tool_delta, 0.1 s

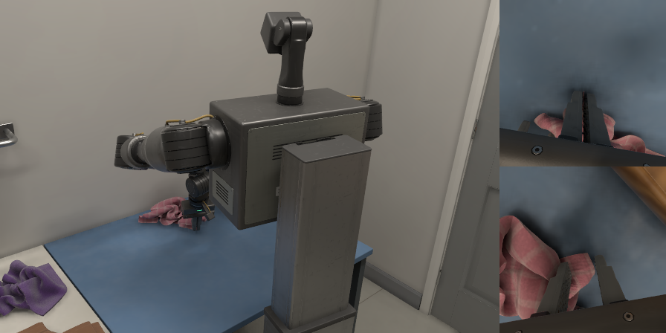R -138 930 1602, 0 100 -5, 100 1 5, 30. L -158 937 1516, -9 96 26, -94 0 -34, 4. Base. Camera 1755, 2 41 91, 100 -4 0

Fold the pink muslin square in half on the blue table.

R500500504 L500500500500500500496 B500500500
